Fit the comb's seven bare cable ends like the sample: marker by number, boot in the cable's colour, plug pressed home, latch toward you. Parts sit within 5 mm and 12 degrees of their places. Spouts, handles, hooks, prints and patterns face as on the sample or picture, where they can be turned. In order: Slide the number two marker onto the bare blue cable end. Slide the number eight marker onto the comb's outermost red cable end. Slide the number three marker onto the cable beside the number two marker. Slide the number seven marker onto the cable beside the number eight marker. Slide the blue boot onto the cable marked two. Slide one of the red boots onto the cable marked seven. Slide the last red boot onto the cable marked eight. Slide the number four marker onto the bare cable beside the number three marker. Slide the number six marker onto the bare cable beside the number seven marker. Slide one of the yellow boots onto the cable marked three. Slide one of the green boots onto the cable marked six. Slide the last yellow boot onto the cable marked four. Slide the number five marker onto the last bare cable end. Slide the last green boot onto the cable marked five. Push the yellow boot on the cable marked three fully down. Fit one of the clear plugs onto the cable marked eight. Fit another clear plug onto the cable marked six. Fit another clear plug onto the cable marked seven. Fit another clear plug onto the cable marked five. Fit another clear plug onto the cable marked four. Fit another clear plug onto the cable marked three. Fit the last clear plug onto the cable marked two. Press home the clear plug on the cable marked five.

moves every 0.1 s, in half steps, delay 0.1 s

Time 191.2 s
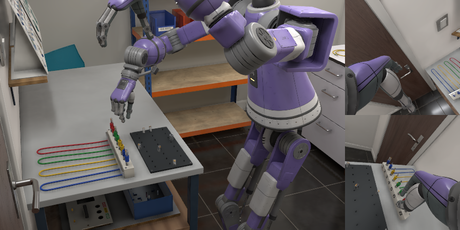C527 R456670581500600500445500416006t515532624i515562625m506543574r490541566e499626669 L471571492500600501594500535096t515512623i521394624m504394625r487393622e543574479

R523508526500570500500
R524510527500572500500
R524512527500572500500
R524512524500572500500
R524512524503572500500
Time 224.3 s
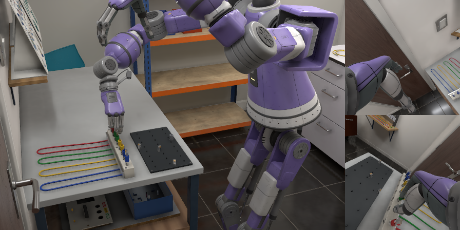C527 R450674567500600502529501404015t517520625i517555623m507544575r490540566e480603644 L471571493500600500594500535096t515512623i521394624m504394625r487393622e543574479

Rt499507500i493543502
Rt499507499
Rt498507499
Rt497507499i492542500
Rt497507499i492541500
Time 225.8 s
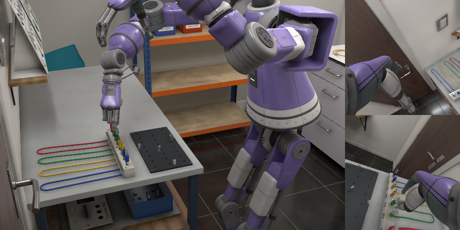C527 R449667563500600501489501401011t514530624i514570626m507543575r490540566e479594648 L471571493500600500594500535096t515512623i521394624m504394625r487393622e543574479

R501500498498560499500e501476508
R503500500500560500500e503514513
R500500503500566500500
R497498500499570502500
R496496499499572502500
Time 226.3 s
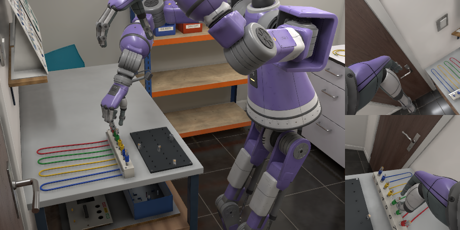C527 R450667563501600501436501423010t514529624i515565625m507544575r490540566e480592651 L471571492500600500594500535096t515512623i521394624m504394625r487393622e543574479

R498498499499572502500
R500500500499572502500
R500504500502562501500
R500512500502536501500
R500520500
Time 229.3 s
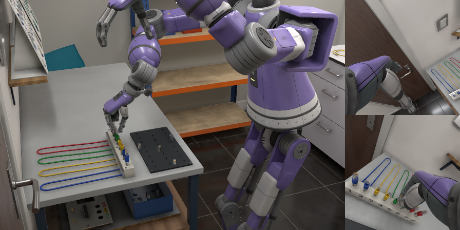C527 R449672563499600500403499475000t515537624i516554625m507544564r490541557e479601642 L471571492500600500594500535096t515512623i521394624m504394625r487393622e543574479

R498510499501494498500t503515495i502486495r500501499
R498512499m500500499
R502512501498506499500t505515495
R504512501498514499500
R503514500501506498500
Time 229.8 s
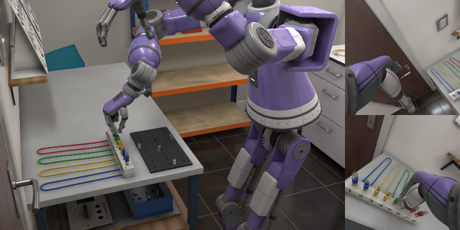C527 R449673563500600499403500476000t513537624i516553625m507545563r490543556e479602642 L471571492500600500594500535096t515512623i521394624m504394625r487393622e543574479

R501512498501496498500
R501504498
R503498500
Rt507516495
hold
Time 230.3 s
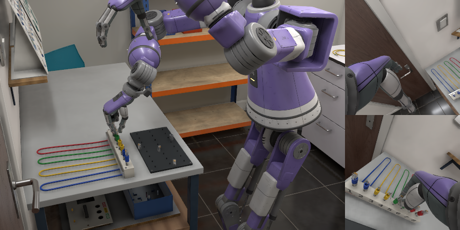C527 R449673563500600500403500476000t513537624i516554625m507545562r490543556e479602642 L471571492500600500594500535096t515512623i521394624m504394625r487393622e543574479

hold
hold
R503504500
R503504500500498500500
R501508498500494500500
R500512500500492500500
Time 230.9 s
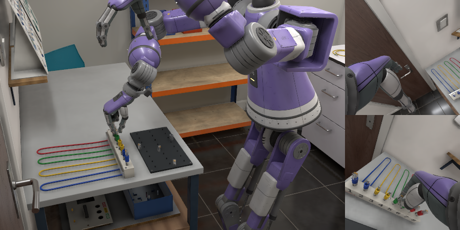C527 R449673563500600500403500475000t513538624i516554626m507545562r490543556e479602642 L471571492500600500594500535096t515512623i521394624m504394625r487393622e543574479

R501512498500504500500
R503514500501516498500t508515494e498504483
R503514500501508498500
R501512498501496498500
R501504498501494498500
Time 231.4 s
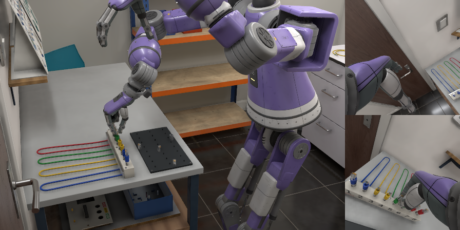C527 R449674563500600500402500478000t513537624i516554625m507545562r490543556e479602641 L471571492500600500594500535096t515512623i521394624m504394625r487393622e543574479

R501498498
R501498498
hold
hold
hold
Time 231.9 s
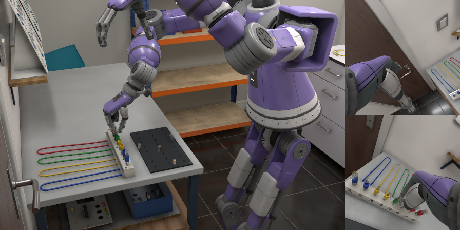C527 R449673563500600500403501475000t514537623i516554626m507545562r490543556e479601641 L471571492500600500594500535096t515512623i521394624m504394625r487393622e543574479

hold
R501504498500498500500
R500508497500494500500
R498512496500492500500
R500514497500504500500
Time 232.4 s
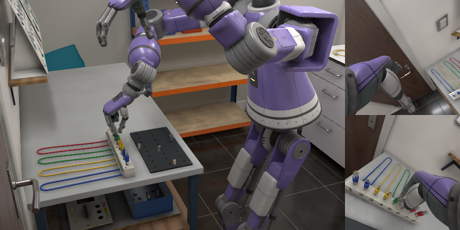C527 R449673563500600500404500473000t514537624i516554625m507545562r490543556e479602642 L471571493500600500594500535096t515512623i521394624m504394625r487393622e543574479

R501514498500516500500
R501514498500510500500
R500512497500496500500t509516495i502488495
R500504497
R501496498
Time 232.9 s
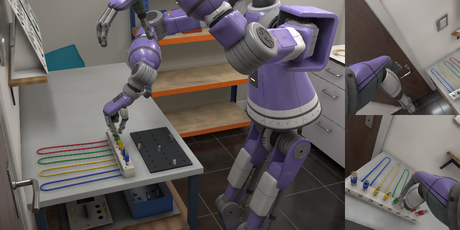C527 R449674563499600500403499476000t514537624i516553625m507545562r490543556e479603641 L471571493500600500594500535096t515512623i521394624m504394625r487393622e543574479

R500496497
R500498497
hold
hold
R501498496
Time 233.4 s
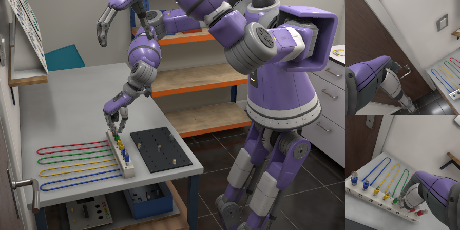C527 R449673563500600500403500475000t515537624i516554625m507545562r490543556e479602642 L471571492500600500594500535096t515512623i521394624m504394625r487393622e543574479

R501498496t504512496i501490496
Rt500504499i500496499
Rt499500500i500501500
Rt499499500
Rt500498500i500501500
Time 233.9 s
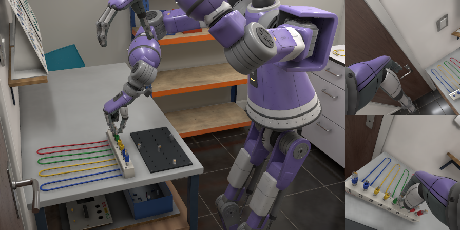C527 R449673563500600500403500475000t516536624i516556626m507545562r490543556e479602642 L471571492500600500594500535096t515512623i521394624m504394625r487393622e543574479

Rt500498500i500502500
Rt500496499i499506499m500500502r500499502
Rt500496499i499507499r500499505
Rt499497500i499505500m500499507r500498507
Rt500499501m500499504r500498506
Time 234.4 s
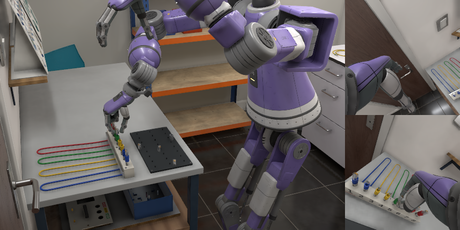C527 R449673563500600500403500475008t516531624i515562625m507545564r490541559e479602641 L471571492500600500594500535096t515512623i521394624m504394625r487393622e543574479

Rt499500501m500499507r500499505
Ri500499500m500500505
Rm499500505r500500502
hold
Rr500500501
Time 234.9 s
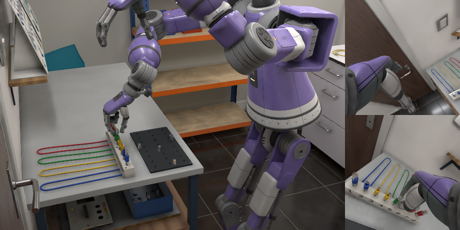C527 R449673563500600500403500475008t515530625i515563625m506543573r490540565e479602641 L471571492500600500594500535096t515512623i521394624m504394625r487393622e543574479

Rt500498500i500502500m500500501
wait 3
R500498500
R500490500
R500480500
R500474500e497480503
R500476500500494500500
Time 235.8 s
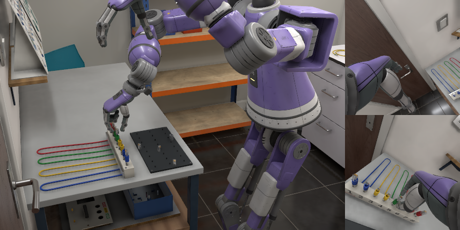C527 R449671563500600500403500475011t515528625i515565625m506544574r490540566e479601642 L471571492500600500594500535096t515512623i521394624m504394625r487393622e543574479

R500484500500472500500
R500496500501450498500
R498500499500440500500
R500500500498438499500e505480529
R500500500498438499500
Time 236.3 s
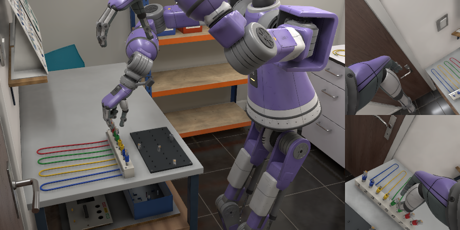C527 R449667563500600501415500447011t515528625i515565625m506544574r490540566e480597648 L471571492500600500594500535096t515512623i521394624m504394625r487393622e543574479

R500500500500438500500
R500502500501438498500
R497500500500440500500
R498498499500442500500
R500500500500442500500
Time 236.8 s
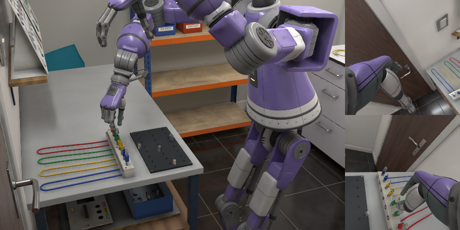C527 R449667563500600501459501409011t515528625i515565625m506544574r490540566e480591650 L471571492500600500594500535096t515512623i521394624m504394625r487393622e543574479

R501508498498460499500
R503520500498482499500
R502524501
R500524500t501503500i500499500
R500518500t500507500i500495500
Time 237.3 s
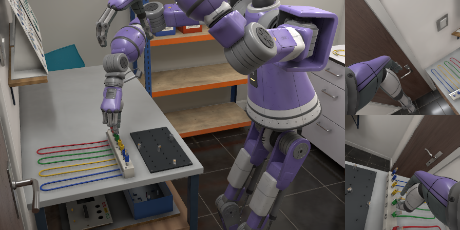C527 R449670563500600500487500401011t515528625i515565625m506544574r490540566e480596649 L471571492500600500594500535096t515512623i521394624m504394625r487393622e543574479

hold
Rt500506500i500495500
Rt500506500i501495500
Rt500506500i501495500
Rt500504499i500496499
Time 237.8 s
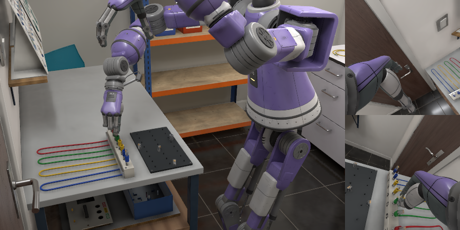C527 R449673563500600500487500401001t515536625i516560626m506543574r490540566e480598648 L471571492500600500594500535096t515512623i521394624m504394625r487393622e543574479

Rt501507497i501492497m500500498r500500498
Rt501509496i501491496m500500497r500500497
R500500500500490500500t502511496i502490496m500500497
R500500500500474500500i501490497m500500497r500500497
R498498499500464500500t501511497m500500497r500500497
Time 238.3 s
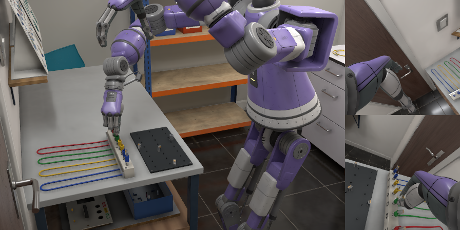C527 R449673563500600500488500401000t515536625i516558625m506544572r490540564e480598648 L471571492500600500594500535096t515512623i521394624m504394625r487393622e543574479

R501498498500464500500m500500497e498512480
R500498500500464500500i502490497m500500497r500500497
R500498500500464500500
R500498500500474500500m500500497r500501497
hold
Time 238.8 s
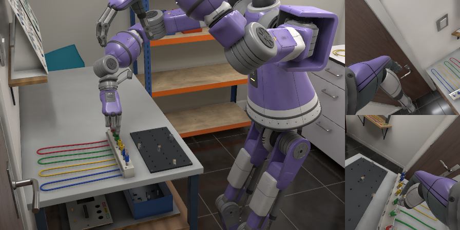C527 R449672563500600500524500403000t515537625i516558626m506544568r490540559e480603643 L471571492500600500594500535096t515512623i521394624m504394625r487393622e543574479

Rt502511497m500500497r500501498
hold
Rm500501498r500501499
R500504500499500502500t502517494i502484494r500502500
R500510503499500504500t503520492i503480492r500501500
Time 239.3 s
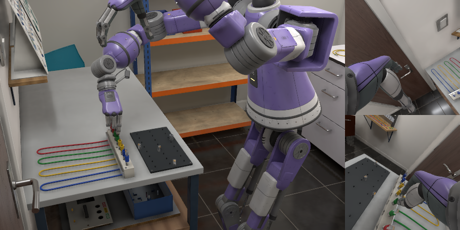C527 R449672562500600500528500404000t515537625i516558626m506544564r490541557e480603642 L471571492500600500594500535096t515512623i521394624m504394625r487393622e543574479

R500510503499496507500m500500499
R500508500498490509500r500500499
R500510500500500500500
R500514500503518490500
R502514501502510494500
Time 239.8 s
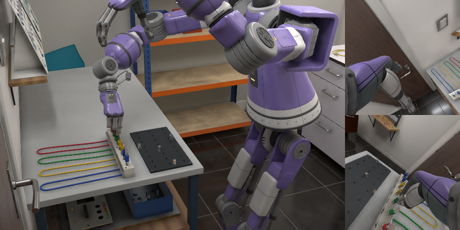C527 R449674563496600499530500405000t515538624i517558626m506545563r490543556e480604643 L471571492500600500594500535096t515512623i521394624m504394625r487393622e543574479

R502516501499488507500
R502516501499488504500
R502516501503506493500
R500508503
R500500503503500497500
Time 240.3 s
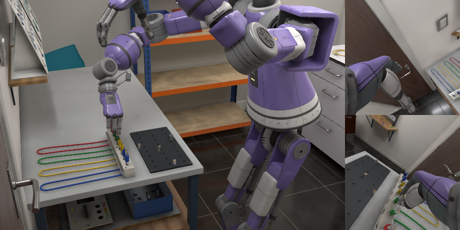C527 R449674562497600499529500404000t515538624i517557626m506545563r490543556e480605642 L471571492500600500594500535096t515512623i521394624m504394625r487393622e543574479

R502498501501496498500
Re497494497
Rt505520493
hold
Ri503480491
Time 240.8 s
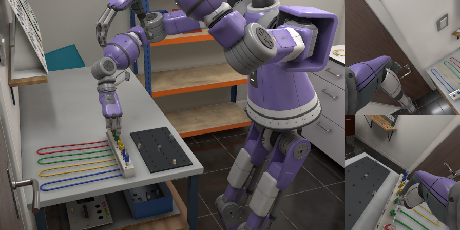C527 R449674563500600500528500404000t514538624i517558626m506545563r490543556e480604642 L471571492500600500594500535096t515512623i521394624m504394625r487393622e543574479

R502506501500494500500t506527489i504474488
R500514500500486500500t506527488i504473487
R502518501500498500500i503473487
R503520503501520498500
R503522503501512498500
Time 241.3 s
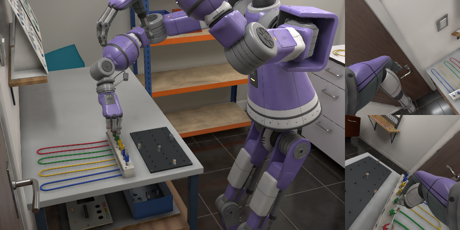C527 R449674562500600500531500405000t515538625i516557625m506545563r490543556e480605641 L471571492500600500594500535096t515512623i521394624m504394625r487393622e543574479

R500522503501488498500
R502524501501490498500t503528487
R503524503503506500500
hold
R503518503500500500500
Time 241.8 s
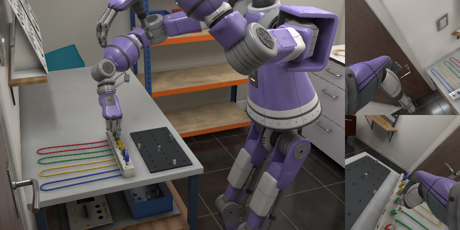C527 R449676562500600500528500404000t515538624i516557625m506545563r490543556e480606641 L471571492500600500594500535096t515512623i521394624m504394625r487393622e543574479

R502510501
R500498503503498500500
R502496501
R502496501
Re500492497
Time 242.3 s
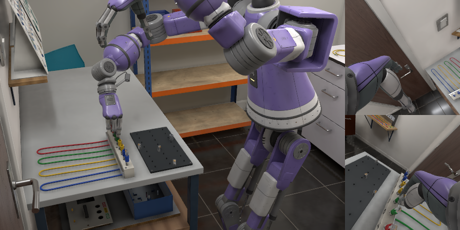C527 R449675563500600500528500404000t514538624i516558626m506545563r490543556e480605642 L471571492500600500594500535096t515512623i521394624m504394625r487393622e543574479

R500498500
hold
hold
hold
Rt505524490i504475489
Rt502511496i501488496
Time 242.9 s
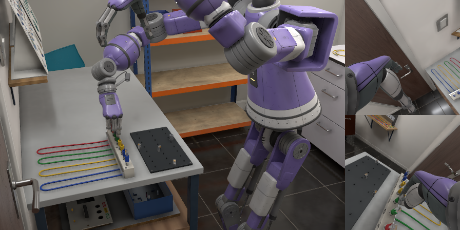C527 R449675563500600501528501404000t513539624i516558626m506545563r490543556e480604642 L471571492500600500594500535096t515512623i521394624m504394625r487393622e543574479

Rt500499500i500501500
hold
Rt500499500i501501500
Rt500499500i500502500
Rt500497500i499503500
Rt501492499i499506499m500499505r500498504
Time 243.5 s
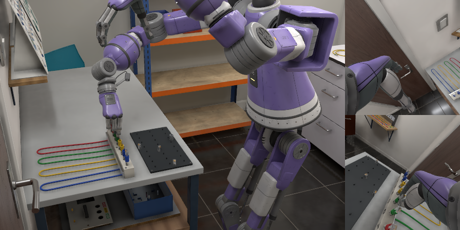C527 R449675563500600500528501404002t513536624i516560626m506545563r490543556e480604642 L471571492500600500594500535096t515512623i521394624m504394625r487393622e543574479

Rt502493500i499504499m500499504r500497506
Rm500499508r500498508
Rm500500504
R500494503t502494501i499502501m500501504r500500504
R500480503t502493501m500500502
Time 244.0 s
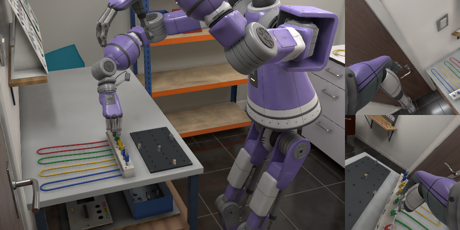C527 R449674562500600500528500404005t514533623i516563625m506543569r490540563e480604641 L471571492500600500594500535096t515512623i521394624m504394625r487393622e543574479

R499472502496516499500t501493501m500500502
R499474502488536498500t501494501m500500502r500500501
R502482507486550499500t499500500m500500502e509478562
R504486514484556500500t499502500m500500502e512468564
R506492518484552500500t499503500e513466554
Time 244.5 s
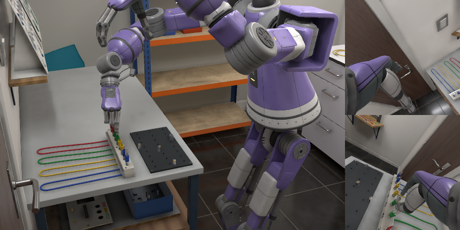C527 R449669563500600496511496401014t516525625i515566626m507544572r490540566e481600650 L471571492500600500594500535096t515512623i521394624m504394625r487393622e543574479

R507496516486542501500e511468537
R509502515489536501500t500503500i500497500e509480530
R505500507492524501500t500504499i501495499e506492518
R502500501t501510497i502488497m500500498r500500498
Rt500501500i500499500m499500500r500501500
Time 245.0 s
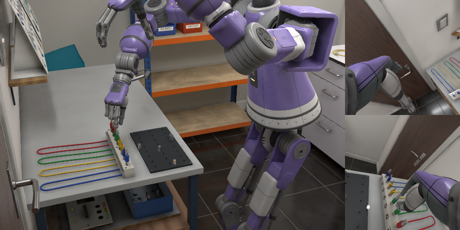C527 R451668567495599484471483406010t515529625i515564626m507543574r490540566e483594660 L471571492500600501594500535096t515512623i521394624m504394625r487393622e543574479

Rr500500501
Rr500500501
Rm500500501
hold
R500508500i500501500
R500516500
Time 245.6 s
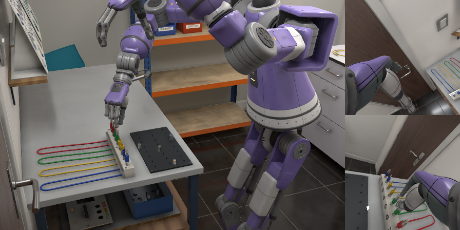C527 R451668567494598484469483407007t515531624i515561626m506544574r490540566e483593660 L471571492500600500594500535096t515512623i521394624m504394625r487393622e543574479

R500516500
R499514502
R502518504i499502500
R503522505
R502524504i499503501
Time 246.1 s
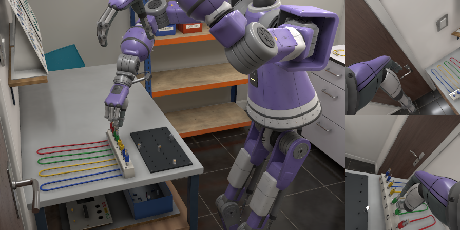C527 R450669566494598482469481407006t515531624i516561625m506544575r490540566e483595660 L471571492500600500594500535096t515512623i521394624m504394625r487393622e543574479

R502526504
R501528506
R501530506i499504501
hold
R502524504
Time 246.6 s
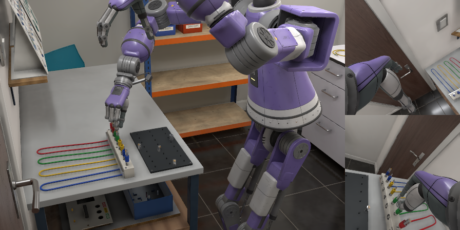C527 R451671566494598481469480407006t515531624i516561625m506544575r490540566e483596660 L471571492500600500594500535096t515512623i521394624m504394625r487393622e543574479

Ri499505502
hold
R502522504i499506502
R502514504
R500502503
R500492500i499506501
R500482497
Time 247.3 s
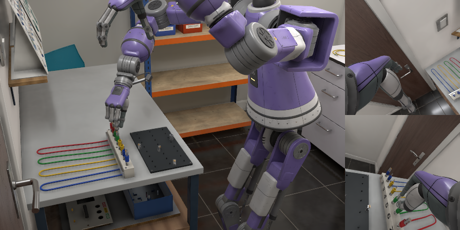C527 R451670567494598483469482407007t515531624i515563626m506544575r490540566e483596661 L471571492500600500594500535096t515512623i521394624m504394625r487393622e543574479

R500484500i500499500
R502494501i500496499
R500500500
hold
R501502498i500499500
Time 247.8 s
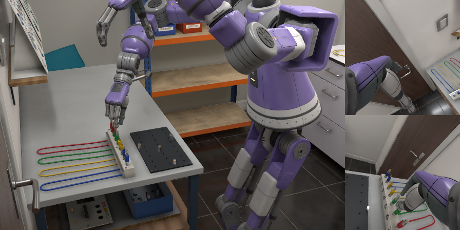C527 R451668567494598484469483407008t515531624i515563626m506544575r490540566e483594661 L471571492500600500594500535096t515512623i521394624m504394625r487393622e543574479

R513502500503512497500
R524504499504524498500
R530504498504532498500
R539506496505546497500
R551508495505562497500
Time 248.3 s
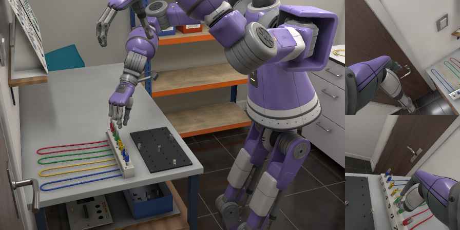C527 R455668567494599487455486412007t515531624i515563626m506544575r490540566e485599663 L471571492500600500594500535096t515512623i521394624m504394625r487393622e543574479

R556510494505570497500
R556512494505570494500
R556516494505570494500
R553522494505568494500e495552424
R555526496503570493500e495544417
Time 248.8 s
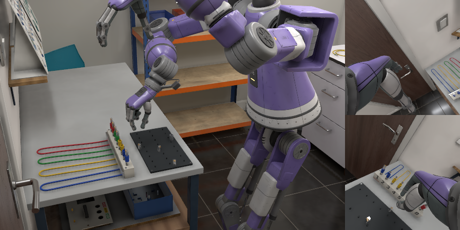C527 R469671566493600496411492454007t515531624i515563626m506544575r490540566e486615654 L471571492500600500594500535096t515512623i521394624m504394625r487393622e543574479

R555528496503570490500e501544416
R549524496502560491500e511544426
R541522497503550493500
R524514499503532497500
R510506500
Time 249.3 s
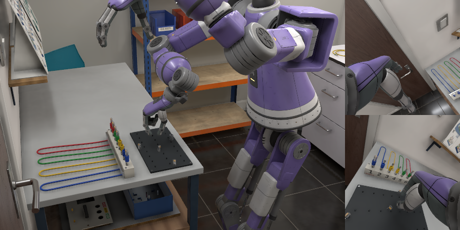C527 R482677566499600499400499507007t515531624i515563626m506544575r490540566e488627636 L471571492500600500594500535096t515512623i521394624m504394625r487393622e543574479

R503502500
hold
hold
hold
R503516497501504498500
R507534495500506497500
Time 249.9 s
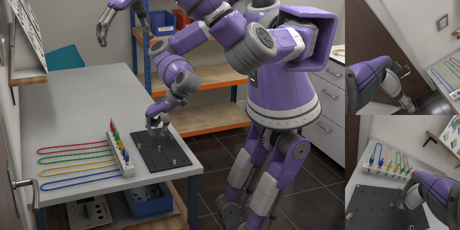C527 R484678565499600500401499516007t515531624i515563626m506544575r490540566e489628634 L471571492500600500594500535096t515512623i521394624m504394625r487393622e543574479

R508546493498506499500
R507546495499506502500
R505540497
R501528498t500503500i500496500e504504495
R500514500t500505500i501494500
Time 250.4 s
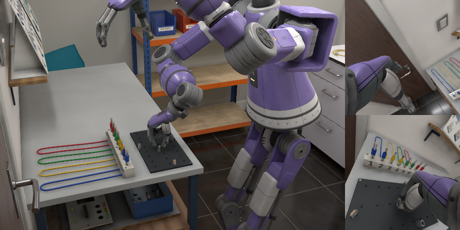C527 R485689564500600500402500521007t515531624i515563626m506544575r490540566e493634632 L471571492500600500594500535096t515512623i521394624m504394625r487393622e543574479

R500504500500500500500t500505500i501494500
Rt500505500i501494500
Rt500505500i501494500
Rt500503499i500496498
Rt501507497i501492496m500500497r500500498
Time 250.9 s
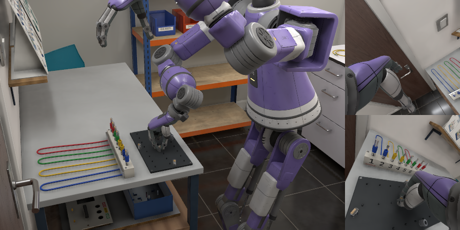C527 R485690564500600500402500521000t515535625i516557626m506544575r490540566e493633631 L471571492500600500594500535096t515512623i521394624m504394625r487393622e543574479

Rt501509497i501491496r500500497
R500500500500498500500t501510497m500500497r500500497
R500498500500486500500m500500497r500500497
R500498500500470500500i502491497m500500497r500500497
R500498500500452500500m500500497r500500497
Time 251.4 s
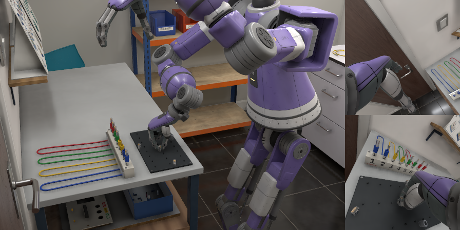C527 R486690564500600500402500519000t515536624i516556626m506544571r490540563e492633632 L471571492500600500594500535096t515512623i521394624m504394625r487393622e543574479

R500498500500440500500
R500498500500436500500m500500497r500501497e481460549
R500500500498432499500
R500500500498434499500
R500498500500432500500m500500497r500501498e489456545
